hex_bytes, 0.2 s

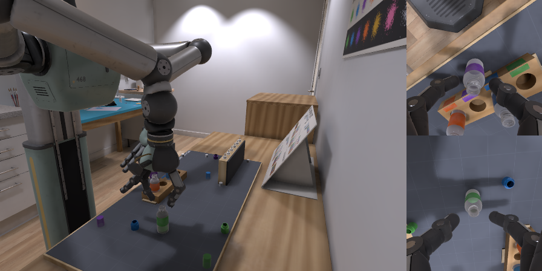R -101 323 513, -3 100 3, -92 -4 39, 38, tips 0 -29 145, 23 99 133, 0 27 146, -23 99 133. L -176 358 778, -3 100 -2, 88 4 47, 38, tips 0 28 145, 23 -103 129, 0 -27 146, -23 -103 129. Base. Camera 440, 1 29 96, 100 -2 0

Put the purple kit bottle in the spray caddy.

800800800800800800B108008008008008008008008008008008008007FF803853800800800B2A800800800800800800800800800800800800800800800
